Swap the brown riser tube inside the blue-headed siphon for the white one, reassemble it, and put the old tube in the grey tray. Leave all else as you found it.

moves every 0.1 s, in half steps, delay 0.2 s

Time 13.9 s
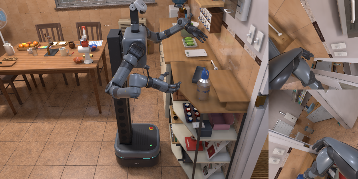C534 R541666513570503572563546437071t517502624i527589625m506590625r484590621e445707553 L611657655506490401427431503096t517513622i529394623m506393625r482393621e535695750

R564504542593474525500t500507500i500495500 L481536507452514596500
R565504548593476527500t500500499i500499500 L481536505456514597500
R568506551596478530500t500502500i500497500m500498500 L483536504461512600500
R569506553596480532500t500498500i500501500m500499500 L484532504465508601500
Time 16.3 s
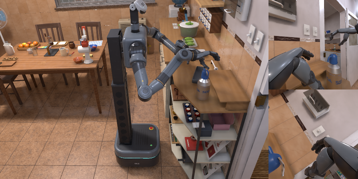C534 R614679577563577487576443532062t517507624i527586625m506586625r484586621e499703532 L603708642511562422413544522096t517513622i529394623m506393625r482393621e528686760

R494526551517504560500 L479556425479436538500e502626390
R492526549511504553500 L480552418478440528500e494622368
R493526547505506546500 L481546416480448519500e489600363
R493522539500506535500 L485538421484458512500e485572374
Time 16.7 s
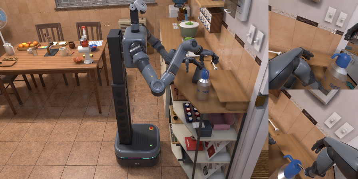C534 R612685587526596499594475523062t517507624i527586625m506586625r484586621e519694532 L600719630527555421404514477096t517513622i529394623m506393625r482393621e530706744

R496510524498502519500 L490520451491476506500
R498502509499500506500
hold
L500500502500500500500
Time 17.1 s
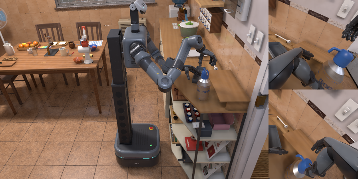C534 R610689595500600500598500519062t517507624i527586625m506586625r484586621e531690537 L598727615545550426415500448096t517513622i529394623m506393625r482393621e528721720

hold
R501502498 L501500498
R501510489 L507502488
R502522483 L515504476
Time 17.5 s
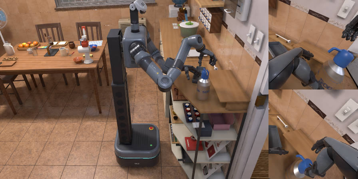C534 R610689595500600500598500519062t517507624i527586625m506586625r484586621e531690537 L598727615545550426415500448096t517513622i529394623m506393625r482393621e527722720

R504542483 L525510459
R505560486 L536514444e530496445
R502566493500498500500 L537514440e531494443
R500560498 L534514446e526492446
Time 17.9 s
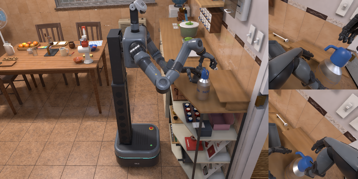C534 R610696592500600500598500519062t517507624i527586625m506586625r484586621e528692536 L602729609545550426415500448096t517513622i529394623m506393625r482393621e530722715

R498542500 L528514454e521492452
R499522502t500501500i500497500m500497500r500497500 L523512461
R500508502t500507500i499492500m500492500r501492500 L518510471
Rt500511500i499488500m500488500r501488500 L512506481
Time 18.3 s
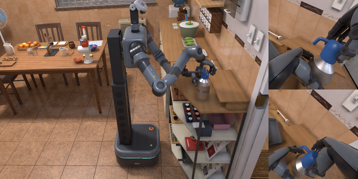C534 R611707591500600500598500520062t517507624i527586625m506586625r484586621e522697535 L609732597545550426415500448096t517513622i529394623m506393625r482393621e536720703

Rt500511500i499488500m500488500r501488500
R500500500t500510500i500495500m500495500r500495500
Rt500505499m500498499r500496500 Lm500503500r500503500
Rt501520496i499489498m500494498 Lm500508500r501508500
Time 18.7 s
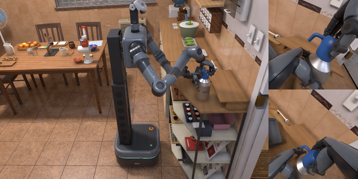C534 R611708592500600500598500520046t517514624i526576625m506577625r485574621e522697536 L611733594545550426415500448096t517515621i529393623m506393625r482393621e537720698

Rt503534490i499481495m500489496 L502500500m500512500r501512500
Rt503537489i498478494m500487496 Lm500512500r501512500
Rt504538488i498476494m500484496r500499500 Lt500491503i500504502m500499501r500501500
Rr500497500 Lt500475506i499513504m500502501
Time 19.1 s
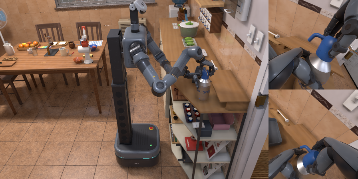C534 R610708592500600500598500520043t516517623i526576625m506578625r485572621e522697536 L611733594545550426415500448096t517514621i529394623m506402625r483403621e537720698

Lt501459505i499521505m500506501r500496500
Lt501458503i499522504m500512500r500501500
Rt504534490i498476494 Lt502461503i498524505r500505501
Rt504532490i498477494m500484496 Li498524505m500513500
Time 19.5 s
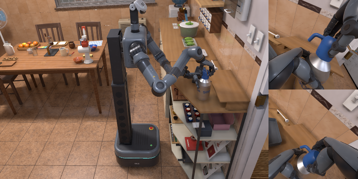C534 R611708592500600500598500520043t516518623i526576625m506578625r485569621e522697536 L611733594545550426415500448092t516507624i529395624m506400625r483402621e537720698

Rt504531491i498478495m500485496 Li498522504m500513500r500502500
Rt504530492i498479495 Lt503463502i498524504
Rt504529492i498480495 L500502500500500500500
Rm500486497 L500502500i498522505m500510500r500497500
Rt504528493
hold
Lt504461503i498522504r500505500
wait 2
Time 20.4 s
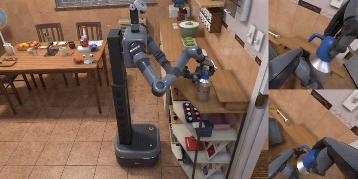C534 R611708592500600500598500520043t517517624i526576625m506577625r485569621e522697536 L611733594546550426415500447092t515509623i529397624m506403625r483404621e537720698

R498500500500486500500 Li498521504r500496500
R498500500498470500500t503530492
R500500500498454500500 Lt505461503i498522504
R499500502500440500500t500532491i498479495m500487496 Li498522504r500505500
R499500502500436500500
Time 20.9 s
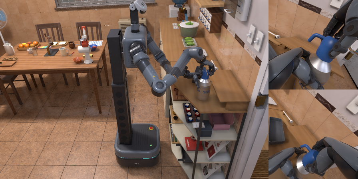C534 R611708591500600499594500533043t520517624i526576625m506577625r485569621e521696535 L611733594546550427415501447092t516509623i529397624m506403625r483402621e537720698

R499500502500438502500t499525495i499484497m500490498
R499500502500448502500t500509499i500495499m500496499 Li498522504r500496500
R500500502500464500500t502500500i500501500m500500501r500501500
R500500500500482500500t503499500i500502500m500501500r500502500
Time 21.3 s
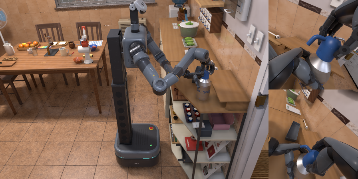C534 R611708592500600499571501571043t518516624i526576625m506577625r485569621e523693533 L611733594546550427415501447092t516509623i529397624m506403625r483405621e537720698

Rt502499500i500503500m500502500r500503500 Lr500504500
Rt502499500i500503500m500503500r500503500
Rt501495500i501505500m500505500r499507500
Rt499495499i500503500m500505499r499511500 Lr500497500
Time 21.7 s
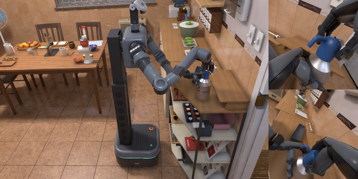C534 R611708592500600499562501579048t520514624i526578625m506579625r485571621e524692533 L611733594546550427415501447092t516509623i529397624m506403625r483404621e537720698

Rt497497500m500502499
Rt497500500
Rt498502500m500499500 Lt505462503r500503500
R502496500502500500500t499499500i500503500m500502500r500504500 Lm499509500r500505500
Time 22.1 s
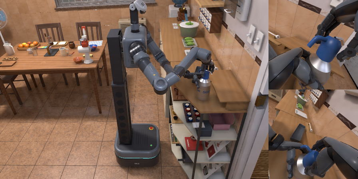C534 R610708592500600499562501579057t519509623i527582625m506583625r484581621e524692533 L611733594546550427415501447092t516509623i529397624m506403625r483402621e537720698

R501476496505500497500t499492500i501509500m500508500r499509500
R502452491509500494500t499487500i501514500m500514500r499514500 Lm499509500r500496500
R507440488509500494500t500483500i502517500m500517500r499514500
R517442484509500494500t500483498i502516499m500517500r498517500
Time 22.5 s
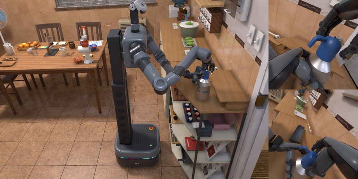C534 R611704591502600502562497578064t517506624i527587625m506587625r484588621e524692533 L611733594546550427415501447092t516509623i529397624m506403625r483405621e537720698

R535458483509502494500 Lm499509500r500505500
R551472490511502493500
R562486509509502494500
R566496533508504492500 Lm499509500r500496500
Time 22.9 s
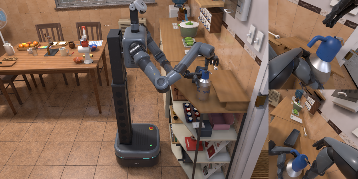C534 R616693588507599509562489578096t517488622i529604624m506606625r482606622e526689533 L611733594546550427415501447092t517509623i529397624m506403625r483404621e537720698

R556508558508504492500i500502499
R533522576508504492500
R499538581508504492500 Lm499509500r500505500
R469550576508504492500
